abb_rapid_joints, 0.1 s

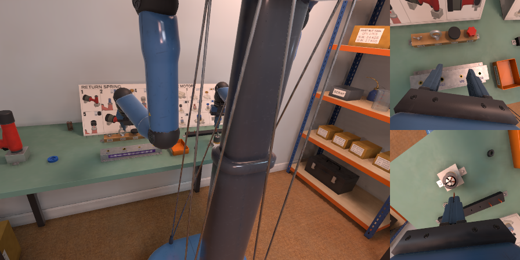R joints -2 2 100 0 -102 17, 449 -201 109, 1 0 -100, 25 97 1, 1. L joints 21 -14 116 18 -78 144, 439 280 141, 48 -13 -87, -26 -96 0, 58. Torso joints 779. Base. Camera -538 319 603, 84 -33 -43, -33 -94 8
T_ROB_R: MoveAbsJ [-2.2,1.9,100.2,0.2,-101.6,16.9], vmax, fine, tool0;
T_ROB_R: g_MoveTo 1.3;
T_ROB_L: MoveAbsJ [20.5,-13.6,116.1,17.5,-78.0,144.2], vmax, fine, tool0;
T_ROB_L: g_MoveTo 58.3;
Set_torso [778.8];
Set_base [0.0,0.0,0.0];

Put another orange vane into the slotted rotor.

T_ROB_R: MoveAbsJ [-1.9,0.0,102.1,0.3,-101.9,17.6], vmax, fine, tool0;
T_ROB_R: g_MoveTo 0.3;
T_ROB_L: MoveAbsJ [20.5,-13.5,116.0,17.5,-78.0,144.3], vmax, fine, tool0;
Set_base [0.1,0.0,0.0];
